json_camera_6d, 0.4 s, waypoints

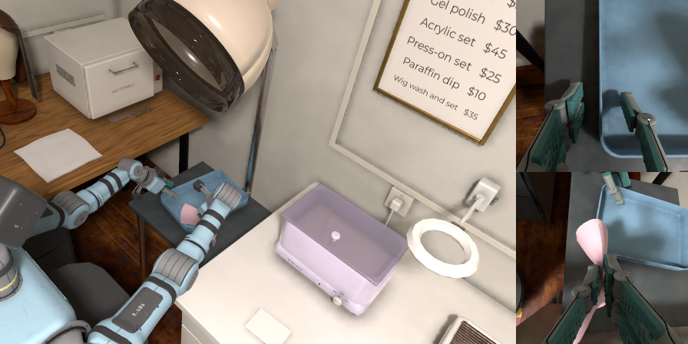R -167 126 1318, -38 27 89, 67 -58 46, 5. L -315 69 1565, 38 34 86, 63 58 -51, 45. Camera 1780, 14 -74 -66
{"right": {"position": [-0.167, 0.126, 1.318], "rotation": [-0.641, -0.767, -0.035, 0.670, -0.581, 0.462], "gripper": 0.005}, "left": {"position": [-0.315, 0.069, 1.565], "rotation": [0.674, -0.739, -0.006, 0.632, 0.581, -0.514], "gripper": 0.045}}

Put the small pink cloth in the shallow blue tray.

{"right": {"position": [-0.166, 0.126, 1.318], "rotation": [-0.641, -0.767, -0.036, 0.670, -0.581, 0.462], "gripper": 0.007}, "left": {"position": [-0.315, 0.069, 1.564], "rotation": [0.674, -0.739, -0.006, 0.633, 0.581, -0.512], "gripper": 0.005}}
